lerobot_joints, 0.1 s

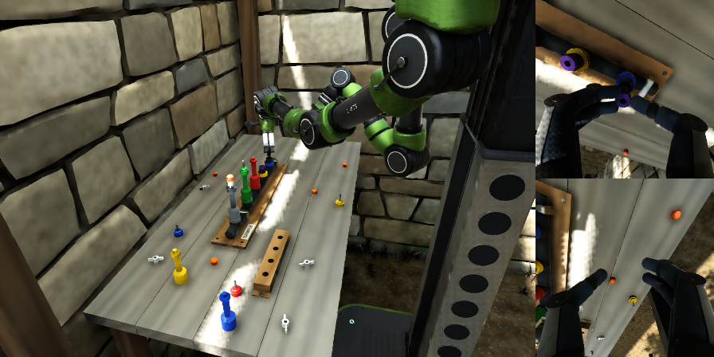R joints 40 -13 143 37 -106 134, 330 -345 952, 0 1 -100, -91 -41 0, 48, tips 0 -33 145, 12 32 146, -12 32 146. L joints -49 48 47 15 -61 155, 531 -326 909, -1 4 -100, 33 -94 -5, 12, tips 0 15 129, 12 -13 131, -12 -14 131. Torso joints 621. Base. Camera 176 835 1476, 26 -83 -50, -96 -27 -5
{"right_j1.pos": 40.0, "right_j2.pos": -13.4, "right_j3.pos": 142.6, "right_j4.pos": 37.4, "right_j5.pos": -105.6, "right_j6.pos": 133.7, "right_grip.pos": 38, "right_thumb_x.pos": 0.0, "right_thumb_y.pos": -33.2, "right_thumb_z.pos": 145.2, "right_index_x.pos": 11.5, "right_index_y.pos": 31.6, "right_index_z.pos": 146.0, "right_middle_x.pos": -11.5, "right_middle_y.pos": 32.1, "right_middle_z.pos": 146.2, "left_j1.pos": -48.7, "left_j2.pos": 48.3, "left_j3.pos": 47.3, "left_j4.pos": 14.9, "left_j5.pos": -60.9, "left_j6.pos": 154.7, "left_grip.pos": 10, "left_thumb_x.pos": 0.0, "left_thumb_y.pos": 15.2, "left_thumb_z.pos": 128.8, "left_index_x.pos": 11.5, "left_index_y.pos": -13.5, "left_index_z.pos": 130.6, "left_middle_x.pos": -11.5, "left_middle_y.pos": -14.4, "left_middle_z.pos": 130.8, "t1.pos": 620.5, "forward.pos": 0.0, "left.pos": 0.0, "turn_left.pos": 0.0}

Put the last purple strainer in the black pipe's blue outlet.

{"right_j1.pos": 40.0, "right_j2.pos": -13.4, "right_j3.pos": 142.6, "right_j4.pos": 37.4, "right_j5.pos": -105.6, "right_j6.pos": 133.7, "right_grip.pos": 38, "right_thumb_x.pos": 0.0, "right_thumb_y.pos": -33.6, "right_thumb_z.pos": 145.1, "right_index_x.pos": 11.5, "right_index_y.pos": 31.2, "right_index_z.pos": 145.9, "right_middle_x.pos": -11.5, "right_middle_y.pos": 31.9, "right_middle_z.pos": 146.1, "left_j1.pos": -48.7, "left_j2.pos": 48.5, "left_j3.pos": 46.8, "left_j4.pos": 15.0, "left_j5.pos": -60.6, "left_j6.pos": 154.6, "left_grip.pos": 0, "left_thumb_x.pos": 0.0, "left_thumb_y.pos": 13.1, "left_thumb_z.pos": 128.0, "left_index_x.pos": 11.5, "left_index_y.pos": -12.0, "left_index_z.pos": 129.8, "left_middle_x.pos": -11.5, "left_middle_y.pos": -12.3, "left_middle_z.pos": 130.0, "t1.pos": 620.5, "forward.pos": 0.0, "left.pos": 0.1, "turn_left.pos": 0.0}
